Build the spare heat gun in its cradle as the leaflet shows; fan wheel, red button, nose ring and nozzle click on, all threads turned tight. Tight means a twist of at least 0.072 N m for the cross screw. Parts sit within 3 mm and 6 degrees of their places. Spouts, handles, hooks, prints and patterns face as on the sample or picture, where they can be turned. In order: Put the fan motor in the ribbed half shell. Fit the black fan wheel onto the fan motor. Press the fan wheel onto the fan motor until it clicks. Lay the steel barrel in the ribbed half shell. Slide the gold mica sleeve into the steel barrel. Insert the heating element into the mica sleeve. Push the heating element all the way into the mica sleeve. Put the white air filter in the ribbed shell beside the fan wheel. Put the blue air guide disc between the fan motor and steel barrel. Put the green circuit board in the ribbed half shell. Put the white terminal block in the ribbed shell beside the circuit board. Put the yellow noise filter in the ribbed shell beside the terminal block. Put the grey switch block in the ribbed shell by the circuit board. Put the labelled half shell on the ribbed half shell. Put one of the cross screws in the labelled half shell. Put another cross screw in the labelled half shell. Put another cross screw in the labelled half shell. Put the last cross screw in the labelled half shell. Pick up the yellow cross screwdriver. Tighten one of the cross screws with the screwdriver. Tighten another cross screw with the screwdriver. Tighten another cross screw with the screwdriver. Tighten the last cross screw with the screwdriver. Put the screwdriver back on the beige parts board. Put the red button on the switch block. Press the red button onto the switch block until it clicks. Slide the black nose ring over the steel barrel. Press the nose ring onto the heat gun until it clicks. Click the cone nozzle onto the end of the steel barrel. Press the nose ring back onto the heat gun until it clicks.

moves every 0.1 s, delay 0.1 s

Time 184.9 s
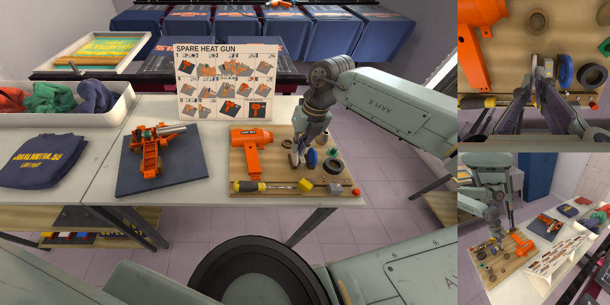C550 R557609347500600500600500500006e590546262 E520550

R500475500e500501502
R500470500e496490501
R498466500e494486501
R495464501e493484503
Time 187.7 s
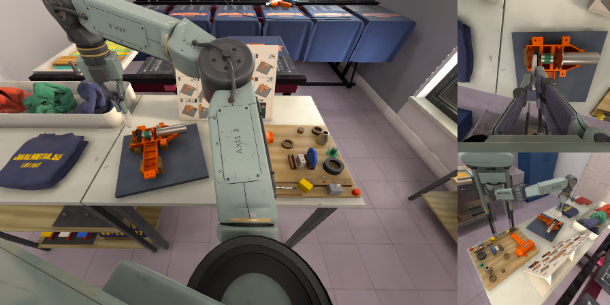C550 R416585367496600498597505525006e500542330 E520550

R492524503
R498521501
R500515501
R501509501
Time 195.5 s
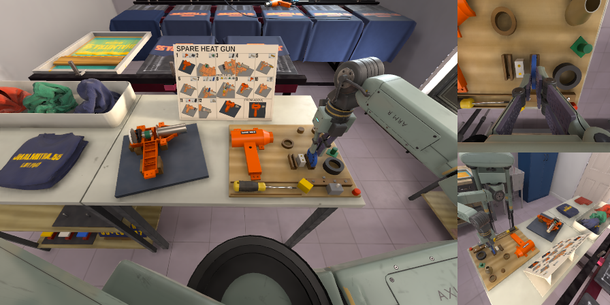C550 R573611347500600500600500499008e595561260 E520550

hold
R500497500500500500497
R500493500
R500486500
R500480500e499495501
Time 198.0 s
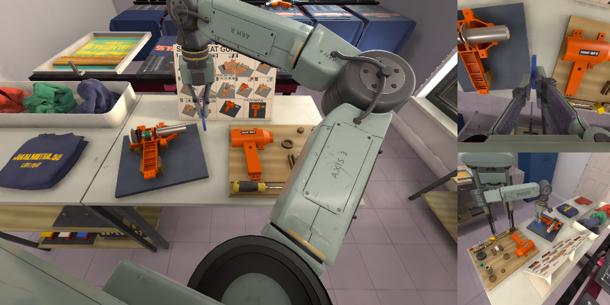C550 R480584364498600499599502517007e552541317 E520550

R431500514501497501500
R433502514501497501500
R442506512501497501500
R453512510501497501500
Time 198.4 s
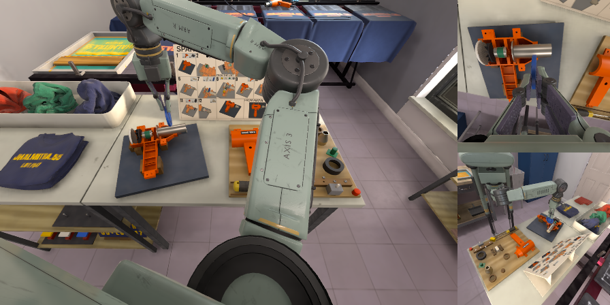C550 R446585371497600499598503522007e525541328 E520550

R470519507
R484523504
R495520503
R499514502500500501500
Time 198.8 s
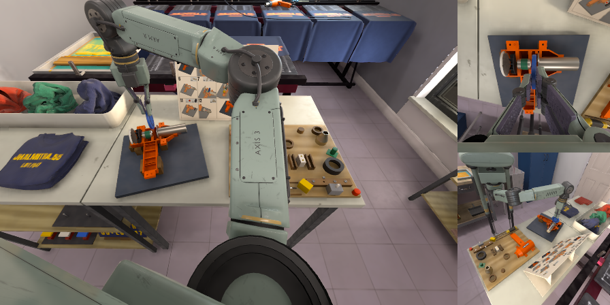C550 R432592373497600499597503525007e512545332 E520550

hold
R501502500
hold
hold
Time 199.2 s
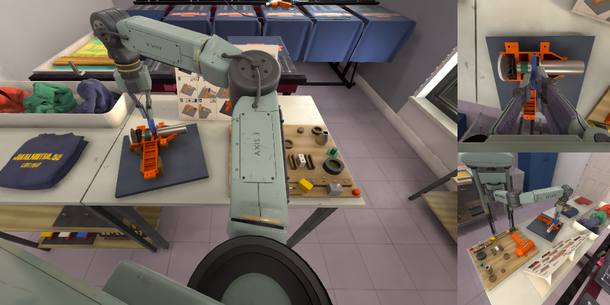C550 R431595374496600499597504525007e513547332 E520550

R500502499
R501503498
R501506497
R501507497500500501500
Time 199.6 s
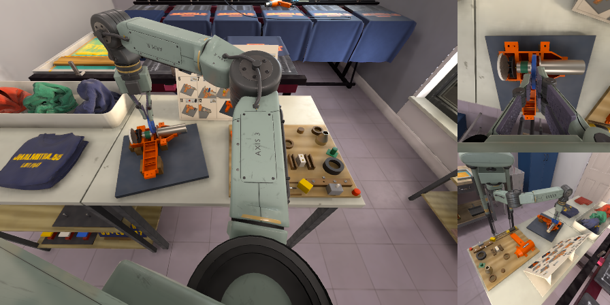C550 R431596373496600499597504525007e513548332 E520550

R500508498
R500507499
R499507500
R498507500
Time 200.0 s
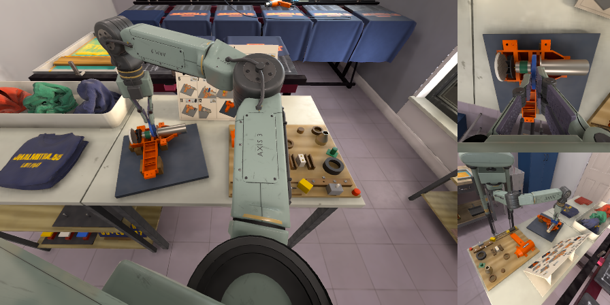C550 R431599372495600499597505525007e515549333 E520550

R498507500
R499507500
R500507499
R500507499
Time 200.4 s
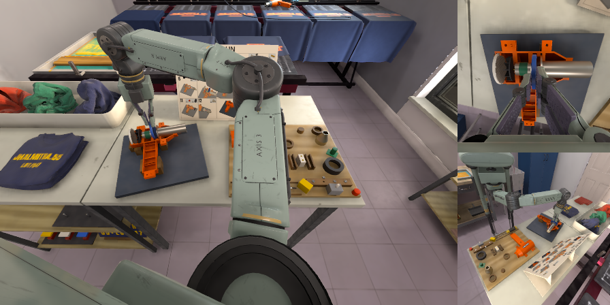C550 R431603372496600499597504525007e515550333 E520550

R500507500
R500507501
R500506500
R500504500
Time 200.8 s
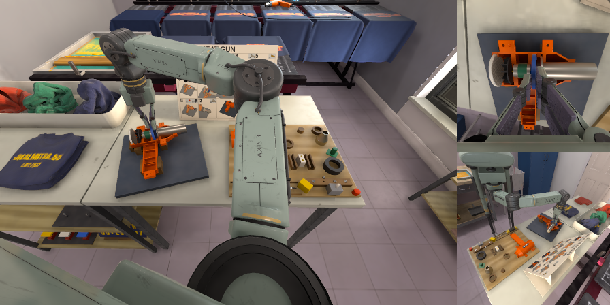C550 R431606372496600499597504525007e515552333 E520550

hold
hold
hold
R500499500500500500507
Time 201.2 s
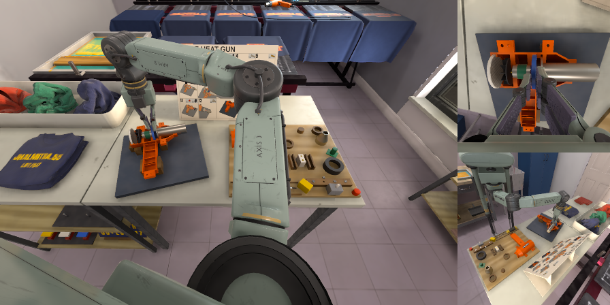C550 R431607372496600499597505525007e515552334 E520550

hold
R500498500
R500498500
hold
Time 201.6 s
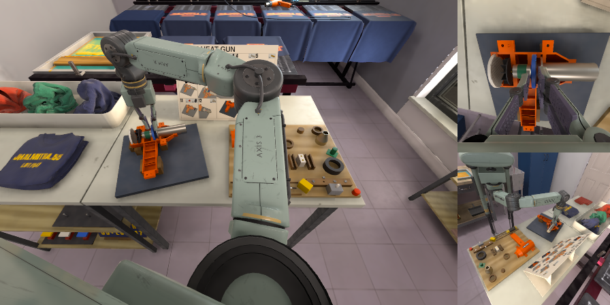C550 R431606372496600499597505525014e515552333 E520550

hold
hold
R500495500
R501490500
R506484499500499500500
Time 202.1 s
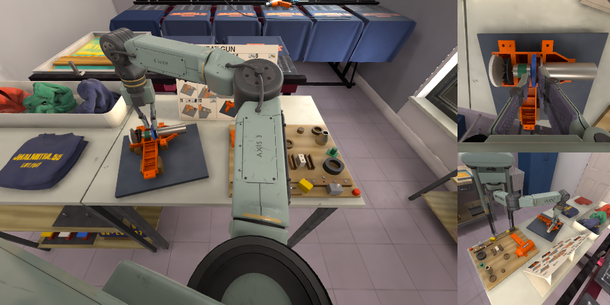C550 R431605372496600499597505525014e515551333 E520550

R513481499
R526485498500498500500
R539491497500497499522
R553497496500496499500
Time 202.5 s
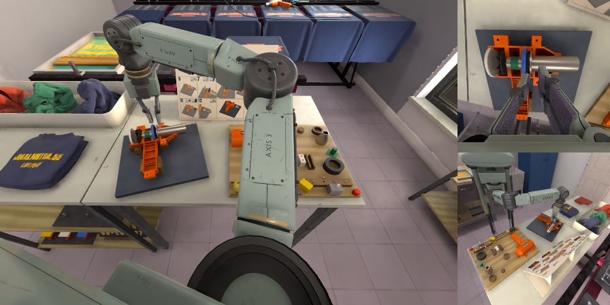C550 R439598371496600499596504527014e520548332 E520550

R561501495500496499500
R564503494500496500500e555505481
R566504494500495500500e554508478
R566504495500495499500
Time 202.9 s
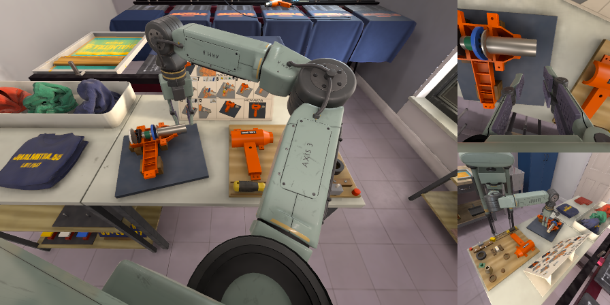C550 R466598369496600500594504533036e542548325 E520550

R564504495499495499500
R564504495499495499500
R565504495500496499500
R564504494500496499500
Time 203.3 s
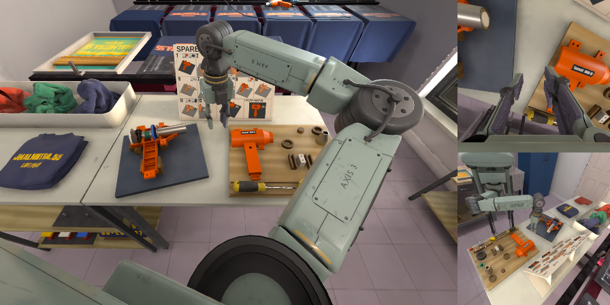C550 R494600367497600500592503540036e564551312 E520550

R565504494499495499500
R565504495499495499500
R563504495500496499500
R564504494500496499500
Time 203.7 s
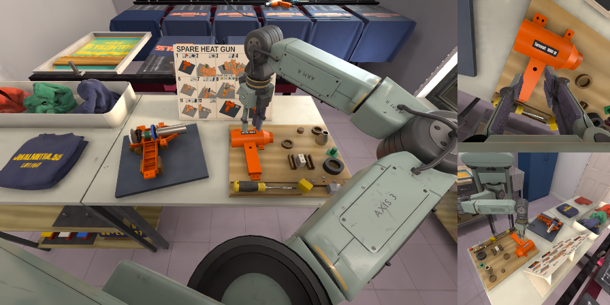C550 R523602364497600500589503546036e579555297 E520550

R566504494500495499500
R564504495500495499500e517511470
R565504495500496499500e513506473
R563504495500496499500e509493472
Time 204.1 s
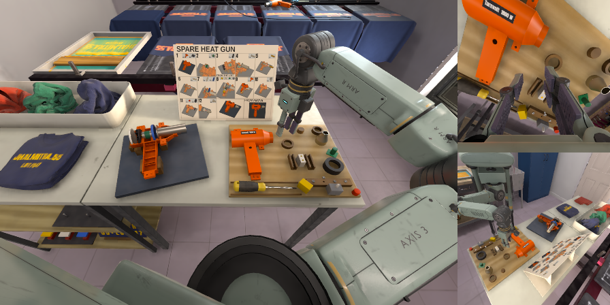C550 R552603362498600500585502553036e588559282 E520550

R563503495500495499500e507494475
R564503495500495499500e506501481
R563505495501496499500
R557508495501496498500
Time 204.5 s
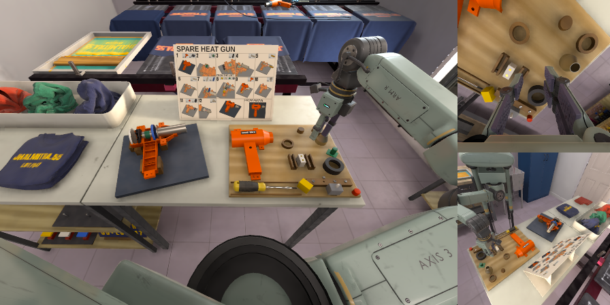C550 R580605359498600500581501558036e591558272 E520550

R548512496500496498500
R531518498
R518523499500499499500
R506519500
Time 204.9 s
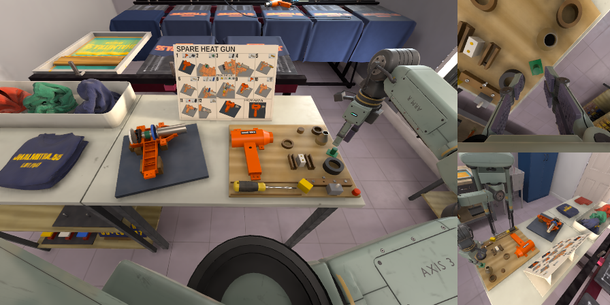C550 R598611358500600500579500562036e593562268 E520550

R501512501
R500506501
hold
hold
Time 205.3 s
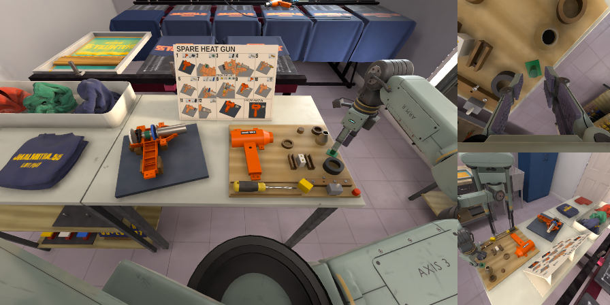C550 R599616358500600500578500562036e594565268 E520550

hold
R499509500500501500500
R499518500500502501500
R499518500
R500510501
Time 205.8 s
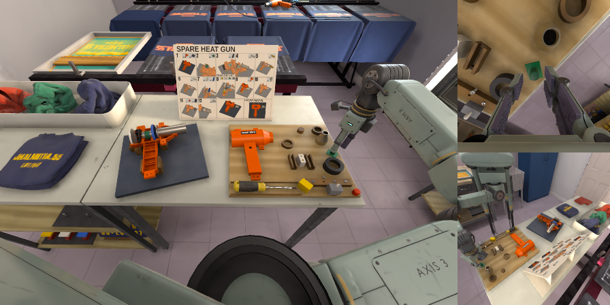C550 R599620358500600500579500561036e594567268 E520550

R500504500
hold
hold
R500500500500500500478
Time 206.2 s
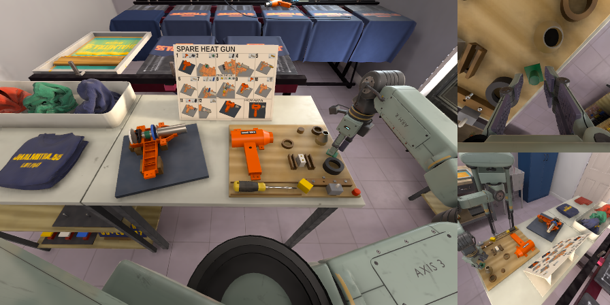C550 R598623358499600500580500561036e594568268 E520550

hold
hold
hold
hold
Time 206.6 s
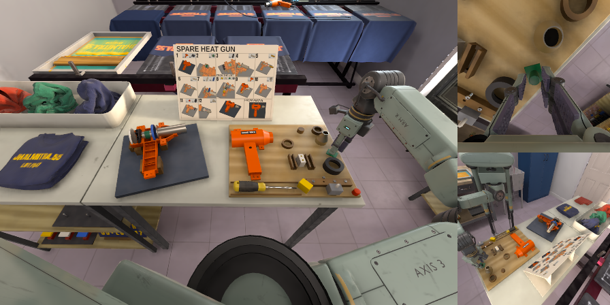C550 R598623358499600500580500561022e594568268 E520550

hold
hold
R500500500500500500497
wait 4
R500497500
R500493500
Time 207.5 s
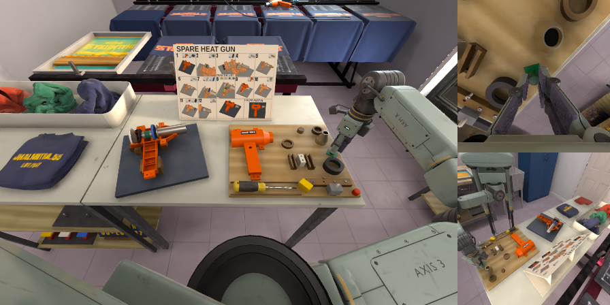C550 R598623358499600500580500561016e594568268 E520550

R500486500
R500479500
R500473500
R498469500
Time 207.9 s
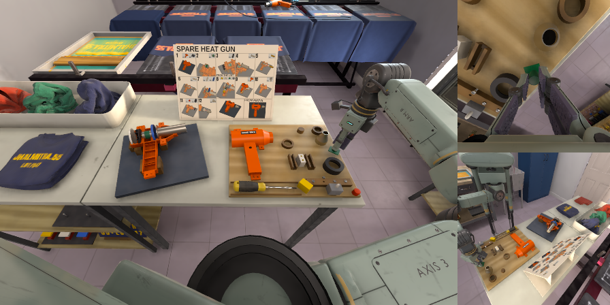C550 R598617358499600500580500561016e594565268 E520550

R490469500500498499500
R477474499500496500500
R460483498500494500500
R445492497500492500500
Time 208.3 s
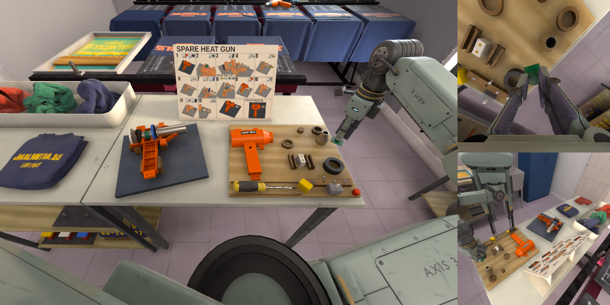C550 R594604358500600501578500563016e592558268 E520550

R437497497499490500500
R433499497499489501500
R432500496500489501500
R432501496500489501500e494500519
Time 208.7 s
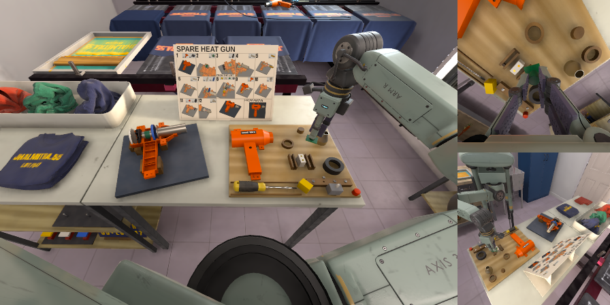C550 R571602357500600500570500572016e591556270 E520550

R431500497500489501500e491498525
R432500497500489501500e489497528
R434500497500490500500
R432500497500489500500
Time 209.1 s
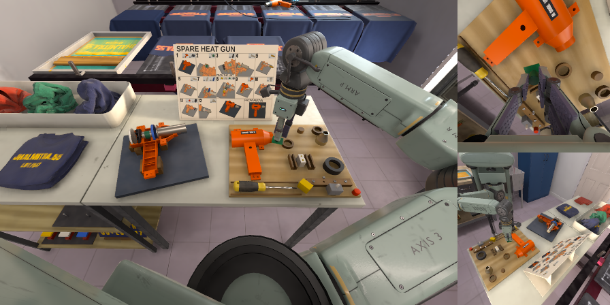C550 R542602355500600500557500582016e588554280 E520550

R431500497500489501500
R434500497500490501500
R433500496500489501500
R434500496500489501500
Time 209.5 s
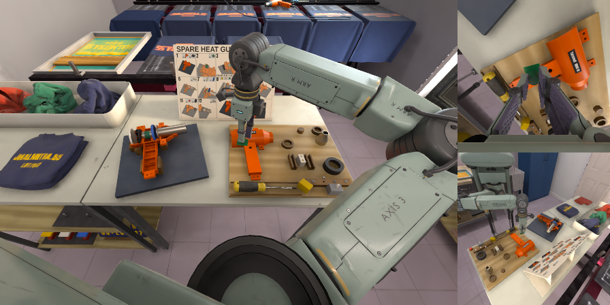C550 R508602353501600500541499591016e578551296 E520550

R433500497500490501500
R434500497500490501500
R433500497500489501500
R433500497500489501500
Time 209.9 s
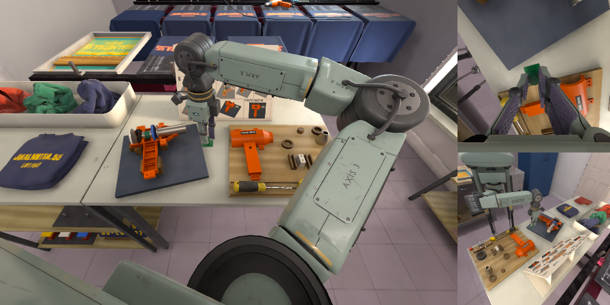C550 R479602352500600500526500597016e561548313 E520550

R433500497500490500500
R434500497500490500500
R436501497501490501500
R443504498501491501500
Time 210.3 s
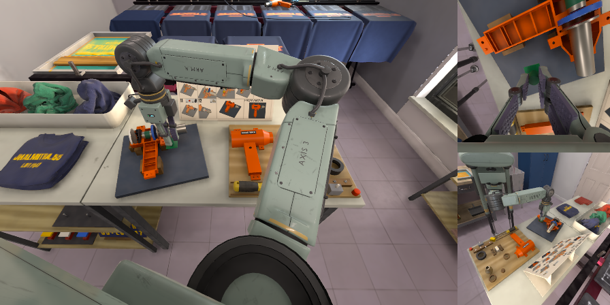C550 R450602350501600499510501599016e537547327 E520550

R462510499500494501500
R484514500500497501500
R496510501
R500504501
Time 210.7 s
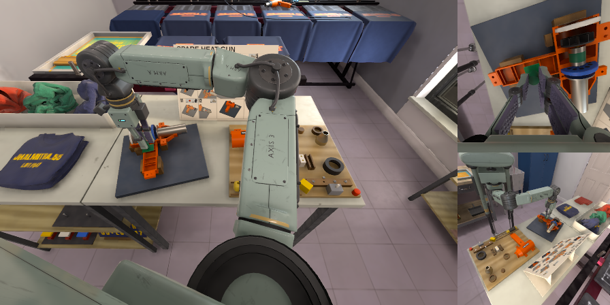C550 R433606349500600500501500600016e521549332 E520550

hold
hold
hold
hold
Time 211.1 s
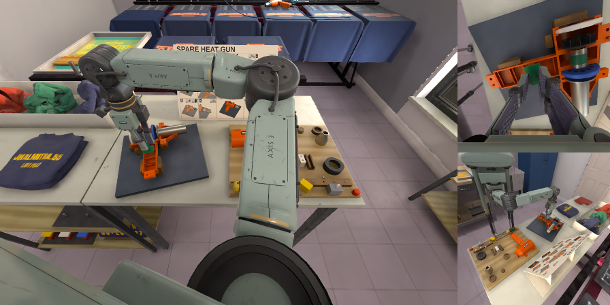C550 R432607349500600500500500600016e521550332 E520550

R500502499
R500504498
R501507498
R501508498
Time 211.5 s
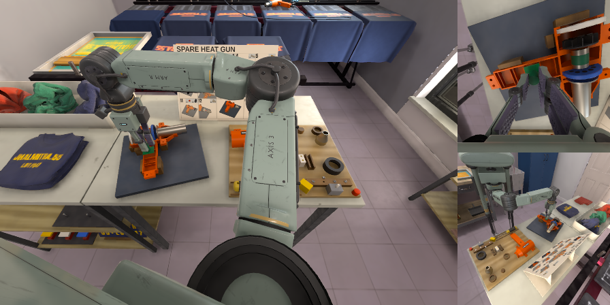C550 R433608349500600500501500600016e522550332 E520550

R500508499
R500508500
R500508500
R500507500
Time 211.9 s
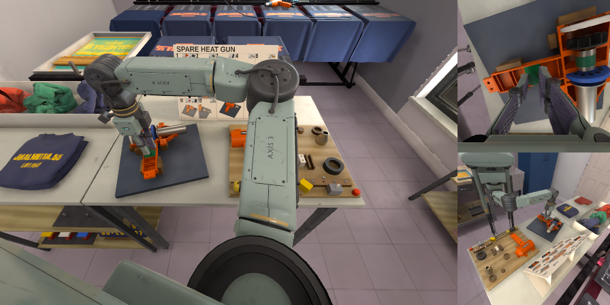C550 R433612349500600500501500600016e522551332 E520550

R500505500
R500504500
hold
R500501500
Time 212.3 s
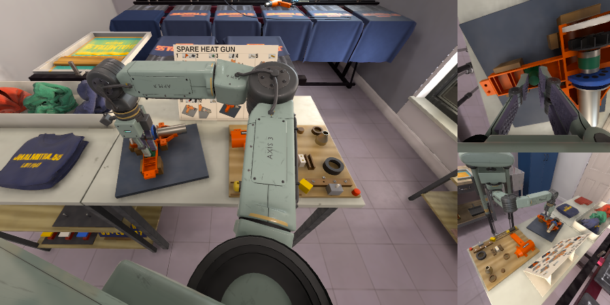C550 R433614349500600500501500600016e522553333 E520550

hold
hold
R500500500501500500511
hold
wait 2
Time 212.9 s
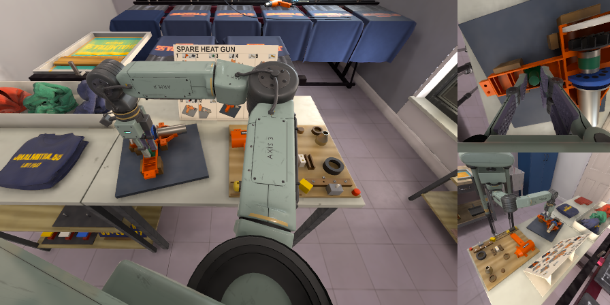C550 R433614349500600501500499600026e522552333 E520550

hold
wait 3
R500496500
R501491500
R503484500
